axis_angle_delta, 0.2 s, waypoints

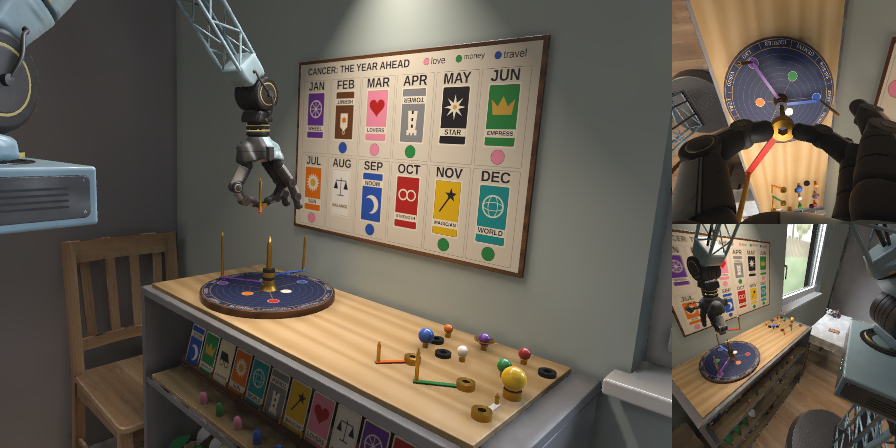R 742 133 1129, 7 -2 -100, 96 -28 7, 22, tips 0 -25 157, 30 94 176, 0 20 159, -30 95 176. Camera -181 -782 1301, 80 58 -16, 59 -80 5

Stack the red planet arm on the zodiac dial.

position: -0.1 -3.2 -1.0; rotation: 0.02 0.08 1.00 6.5; gripper: 0.7; thumb: 0.0 1.9 -1.1; index: 0.0 0.0 0.0; middle: 0.0 -2.8 -1.6; ring: 0.0 0.0 0.0
